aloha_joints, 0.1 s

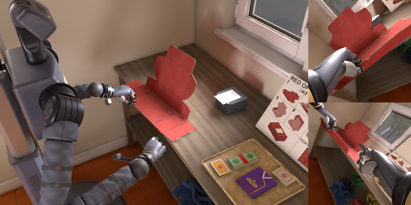R joints -36 39 16 128 84 -40 -47, 368 -245 848, 33 33 -88, 68 56 47, 0, tips 33 78 95, 29 110 122, 5 40 64, -10 37 59, -22 37 55. L joints -13 23 -26 130 -21 -58 39, 435 156 811, 38 0 -93, -93 2 -38, 0, tips 16 -40 124, 22 -54 126, 4 -52 124, -12 -50 121, -27 -49 109. Torso joints 686. Base. Camera 24 -1022 1808, 32 71 -63, 89 -45 -5
[-0.235, 0.397, -0.452, 2.262, -0.361, -1.010, 0.689, 0.00, 0.016, -0.040, 0.124, 0.022, -0.054, 0.126, 0.004, -0.052, 0.124, -0.012, -0.050, 0.121, -0.027, -0.049, 0.109, -0.627, 0.674, 0.277, 2.233, 1.469, -0.699, -0.818, 0.00, 0.033, 0.078, 0.095, 0.029, 0.110, 0.122, 0.005, 0.040, 0.064, -0.010, 0.037, 0.059, -0.022, 0.037, 0.055, 0.686, 0.000, 0.000, 0.000]

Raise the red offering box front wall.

[-0.206, 0.325, -0.509, 2.238, -0.414, -1.035, 0.669, 0.00, 0.018, -0.065, 0.113, 0.020, -0.038, 0.119, 0.004, -0.048, 0.122, -0.012, -0.049, 0.120, -0.027, -0.049, 0.109, -0.627, 0.674, 0.277, 2.234, 1.468, -0.699, -0.817, 0.00, 0.032, 0.078, 0.095, 0.028, 0.110, 0.122, 0.005, 0.040, 0.064, -0.010, 0.037, 0.059, -0.022, 0.037, 0.055, 0.686, 0.000, 0.000, 0.000]
